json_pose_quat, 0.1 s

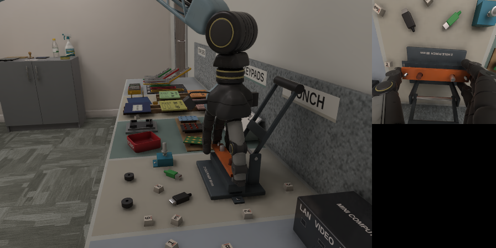R 793 -79 60, 0 -1 -100, -5 100 -1, 152, tips 0 -87 177, 30 74 180, 0 96 175, -30 74 180. Camera 630 -661 351, 11 94 -33, 99 -12 -1
{"arm": {"position": [0.793, -0.079, 0.060], "rotation": [0.001, -0.023, 1.000, -0.005], "gripper": 0.152, "thumb": [0.000, -0.087, 0.177], "index": [0.030, 0.074, 0.180], "middle": [0.000, 0.096, 0.175], "ring": [-0.030, 0.074, 0.180]}}

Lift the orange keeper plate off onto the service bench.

{"arm": {"position": [0.793, -0.076, 0.069], "rotation": [0.001, -0.024, 1.000, -0.003], "gripper": 0.144, "thumb": [0.000, -0.074, 0.181], "index": [0.030, 0.074, 0.181], "middle": [0.000, 0.085, 0.179], "ring": [-0.030, 0.074, 0.181]}}
